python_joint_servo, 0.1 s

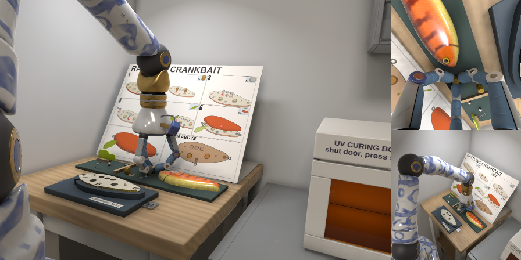R joints -7 31 -47 108 28 54 -135, 440 -212 14, 0 0 -100, 14 99 0, 10, tips 0 -13 133, 12 7 133, -11 7 133. Torso joints 449. Camera -202 -135 229, 95 -26 -18, -26 -97 4
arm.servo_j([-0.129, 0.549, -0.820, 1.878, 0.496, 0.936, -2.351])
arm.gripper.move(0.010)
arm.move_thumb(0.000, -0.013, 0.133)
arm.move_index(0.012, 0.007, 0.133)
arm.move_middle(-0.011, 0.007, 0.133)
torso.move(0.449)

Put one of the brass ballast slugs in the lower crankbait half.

arm.gripper.move(0.000)
arm.move_thumb(0.000, -0.012, 0.132)
arm.move_index(0.009, 0.005, 0.132)
arm.move_middle(-0.010, 0.005, 0.132)
